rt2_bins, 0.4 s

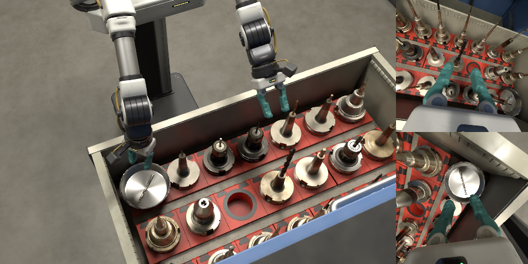R 615 -216 185, 13 -12 -98, -73 -68 -1, 28. L 671 142 298, 74 1 -67, 2 -100 0, 32. Camera 1108 -263 1117, -47 21 -86, 39 92 0

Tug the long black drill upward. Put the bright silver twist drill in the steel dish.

0 125 131 156 128 127 128 156 128 128 128 128 128 128 142
